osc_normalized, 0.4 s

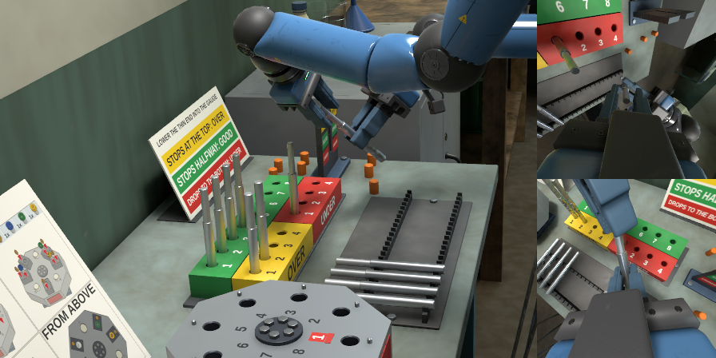R 414 -140 152, 59 40 -70, 57 -82 1, 14. L 461 -108 211, -35 -54 -76, -28 -72 64, 29. Base. Camera 219 1328 681, 22 -90 -37, -98 -21 -8

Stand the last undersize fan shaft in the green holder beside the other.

[0.000, 0.000, 0.000, 0.000, 0.000, 0.000, 1.00, -0.022, -0.018, -0.032, 0.000, 0.000, 0.000, 0.39, 0.000, 0.000, 0.000]
